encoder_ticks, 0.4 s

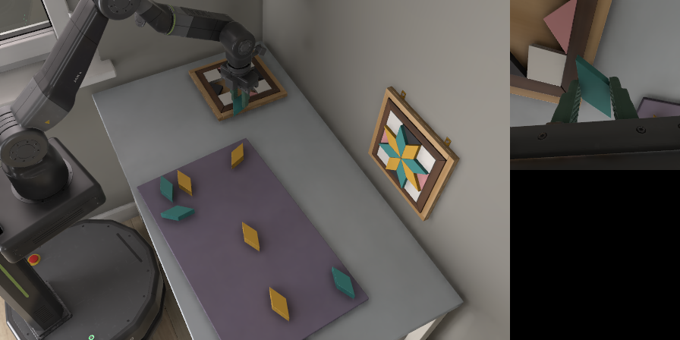R joints 9 55 65 0 60 -14, 653 -160 71, -1 0 -100, 9 -100 0, 34. Torso joints 433. Base. Camera -61 -997 1169, 41 44 -80, 73 -68 0
2149,2677,2786,2043,2735,1889,34,433,0,0,2048

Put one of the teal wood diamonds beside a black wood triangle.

2063,2778,2572,2049,2843,2137,24,433,0,0,2048
